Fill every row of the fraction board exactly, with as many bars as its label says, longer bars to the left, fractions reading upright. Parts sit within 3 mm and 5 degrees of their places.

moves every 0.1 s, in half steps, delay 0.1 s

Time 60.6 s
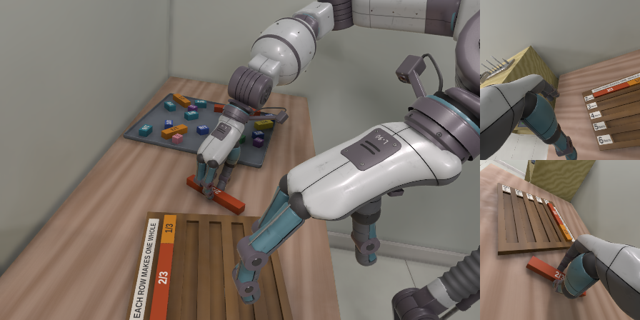C531 R501630430500600500437500422008t521538653i524578655m509554591e575534539 L526570320499600500595500532119t522514652i530370654m506370654e622550242

Rt501505499i501495499m500500499
Rt501506498i501494498m500500496
Rt501506499
R500494500t500503499i500497499m500500496
R500480500t501505499i501495499m500500496
R498462492500502500500t501506499i501494499m500500496
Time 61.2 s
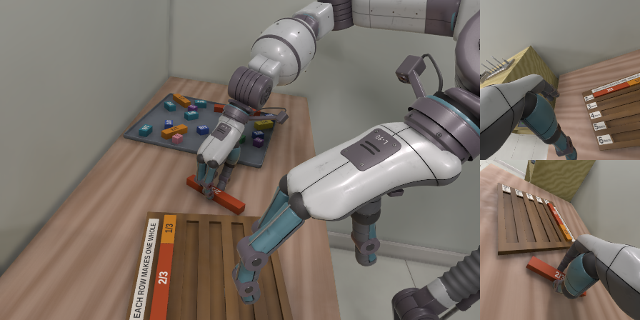C531 R501629430500600500437500422009t521537653i523579655m509554587e576533540 L526570320499600500595500532119t522514652i530370654m506370654e622550242

R498448479500508500500t501507499i501493499m500500496e491478496
R495446455500516500500t501506499m500500497
R493450434500522500500t500505499i500495499m500501498
R492464414499528503500t501504499i500497499m500501500
R492476401497534504500t501503499m500500502
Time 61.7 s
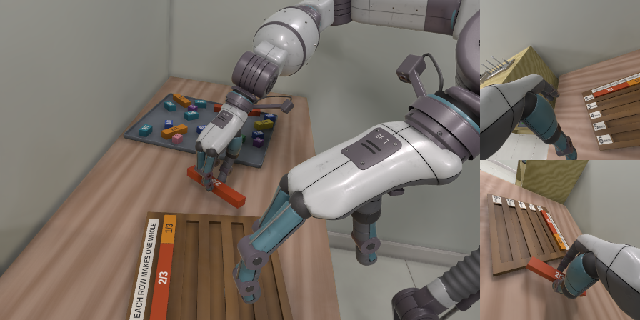C531 R500617420501600499429500430009t521537653i523578655m509555582e570532535 L527570320499600500595500532119t522514652i530370654m506370654e622551242

R492488392496538506500t500502499i500498499m500499504e442536426
R492496387496540506500t500502500m500499504e439540416
R492498387496540509500t500502500m500500504e439544407
R492502387495540512500t501504499i501496499e443550401
R493502389496538513500m500500501e447552392
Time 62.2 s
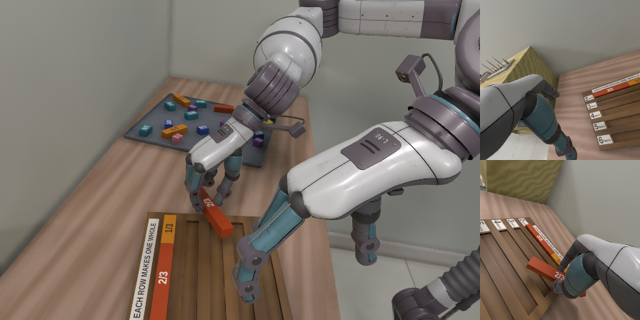C531 R498615393495600497410494457009t521537653i523579655m509554587e556542514 L526570320500600500595500532119t522514652i530370654m506370654e622551242

R492500387497538515500t500503499m500500499e451550381
R496508394497536515500t500504499e456550379
R496516403497534517500t500506499i500494499m500500498e466548380
R498526420498528514500t501507499m500500497e477546397
R497524441499520512500m500500496e485536418
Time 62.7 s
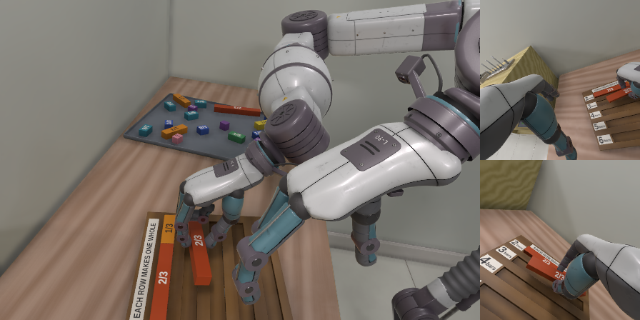C531 R496617368483598496403482486009t521537653i523579655m509554586e546553486 L526570320500600500595500532119t522514652i530370654m506370654e622550242

R501524466501512506500t501505499i501495499e493526447
R499512485500506504500t501503499i501496499m500501499
Ri500497499m500500501
Rt500502499m500500503
Rt500502500i500498500m500500504
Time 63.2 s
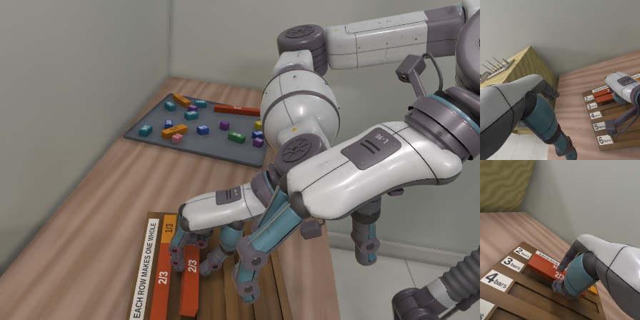C531 R495620361478598497403478494009t522537653i523579655m509555583e545557479 L526570320499600500595500532119t522514652i530370654m506370654e622550242

Rm500500504
R501508502503498501500
R501516502504496503500
R501520502m499500501
R500518500t500502499i500498499m499500502
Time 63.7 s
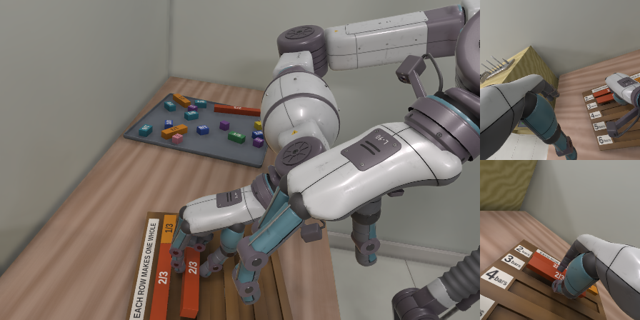C531 R495622361477597498403477492010t522537654i523579655m509554588e546558479 L526570320499600500595500532119t522514652i530370654m506370654e622550242

R500516500
R501512497m500500502
R504506498t500501500i500499500
R505502497t500502500i500498500
R505502497501500497500t500503499i501497499m500500499
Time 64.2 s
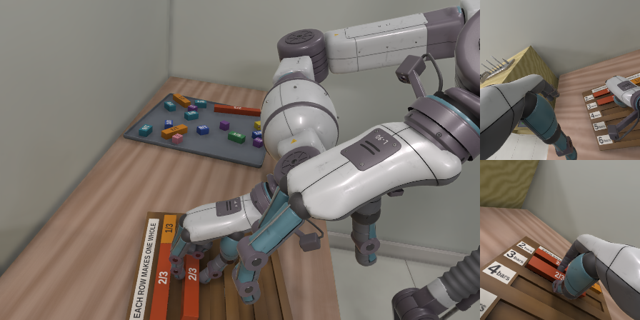C531 R496625361477597498403477492010t521536653i523579655m508554590e546559479 L526570320499600500595500532119t522514652i530370654m506370654e622550242

R502502499502500495500
R497504499501500488500e495488494
R493504499501500479500t500501500i500498500
R490504498502500477500i500499500
R492504497503500479500t500499500i500499500
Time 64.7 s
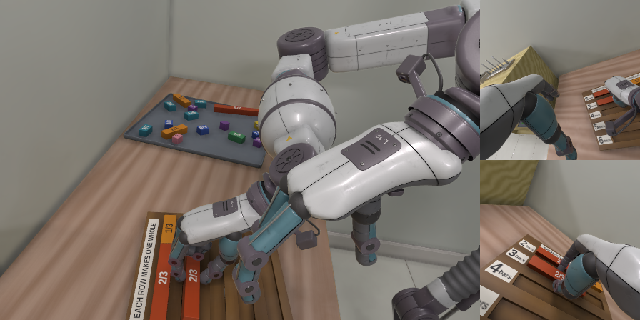C531 R496626361487599499401487492009t521537653i524580655m508554589e545557477 L526570320499600500595500532119t522514652i530370654m506370654e622550242

R495504498502500486500t500499500i500501500
R497502499t500498500
hold
Rt500496500i499502499
Rt500496500i499503499
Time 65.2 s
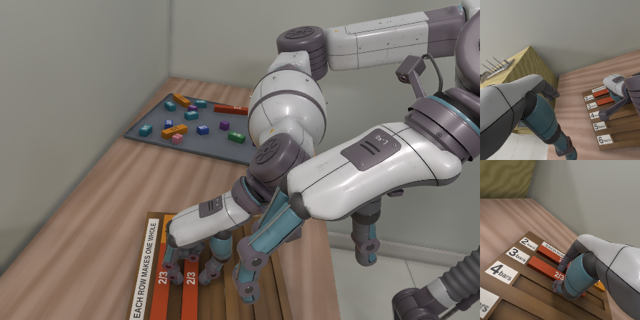C531 R495626361495600501400495492011t521536653i523581655m508554589e545557476 L526570320499600500595500532119t522514652i530370654m506370654e622550242

Rt501496501
R500492500i500501500
R500480500t501497501
R497464508t500499500m500500501
R495450525500498500500t500501500m500500502e497468529
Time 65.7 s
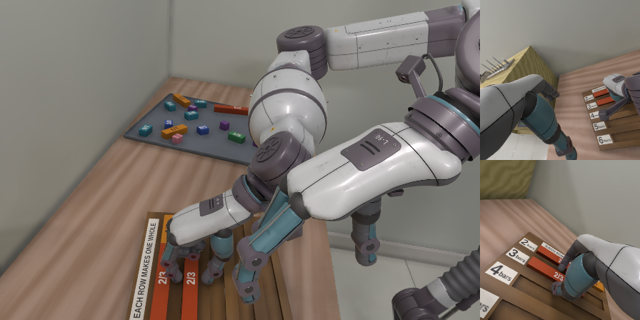C531 R495624361495600500400495492017t522532654i523584654m508554589e544555477 L526570320499600500595500532119t522514652i530370654m506370654e622550242

R491450547500496500500t500499499i500502500m500500503e501464551
R485462568500494500500e510468571
R482484588500492500500t499498500i499502500e522478587
R477492604500490500500e530478599
R475498614499490498500m500500501e538478606
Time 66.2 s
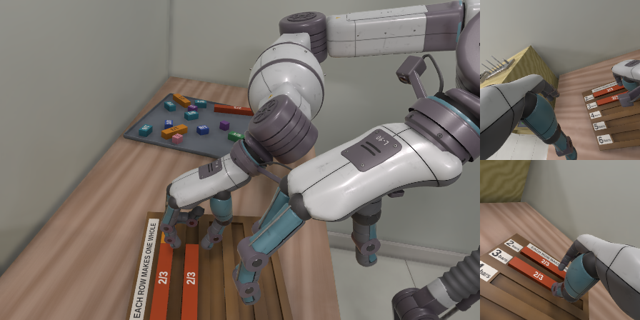C531 R492615376494600500401494487019t521530653i523586654m509554592e548548495 L526570320499600500595500532119t522514652i530370654m506370654e622550242

R477502617499490498500e544480603
R476500616500490500500e548478599
R476498616500490500500e550476594
R476502616499490498500e552478588
R474500616499490498500e553476583
